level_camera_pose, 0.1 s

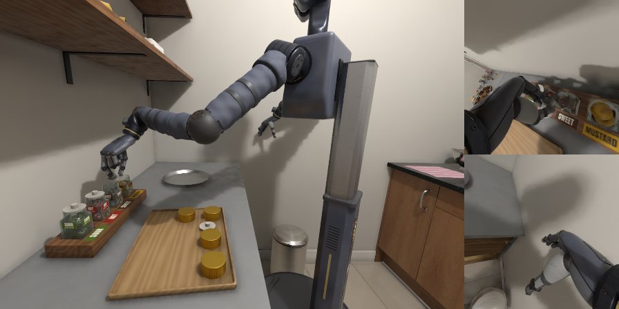R 236 174 1387, 0 100 0, -78 0 63, 96, tips 15 -12 123, 21 106 124, 4 106 125, -13 107 122, -28 104 102. L -397 231 689, 1 100 0, 65 0 76, 7, tips 15 -34 124, 23 -56 125, 6 -56 125, -10 -43 56, -22 -42 51. Base. Camera 395, 1 22 98, 100 -2 0
R559544597500600500422500563096t500500500i500500500m500500500r500500500l500500500 L401558422501600500565500576007t500500500i500500500m500500500r500500500l500500500 B500500500

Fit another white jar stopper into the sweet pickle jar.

L394560425500600500565500576000t500486495i499506498m500508496
